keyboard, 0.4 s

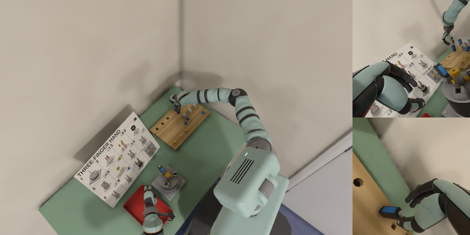R -19 1194 853, 16 97 20, -76 0 64, 28, tips 13 19 104, 20 60 105, 5 60 105. L -126 1108 286, 5 86 51, 44 44 -78, 24, tips 13 -21 104, 18 -58 105, 4 -58 105. Base. Camera 2086, -1 85 53, 100 1 0

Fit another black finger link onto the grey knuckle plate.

R> f8 L> x1
